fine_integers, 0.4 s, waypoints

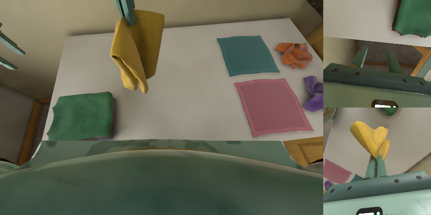R 422 74 1118, -1 0 -100, 54 84 0, 5. L 436 479 982, -1 2 -100, -100 0 1, 52. Base. Head 0 69. Camera 145 0 1290, 36 0 -93, 0 -100 0
42156,7385,111813,-8829,-30105,54,461,43551,47873,98201,-22156,22162,243,5154,0,0,0,16,12002

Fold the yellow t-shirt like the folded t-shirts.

42013,7716,112151,-12652,-28691,72,0,43553,47861,98207,-22156,22161,242,5154,0,-5,-3,14,11999
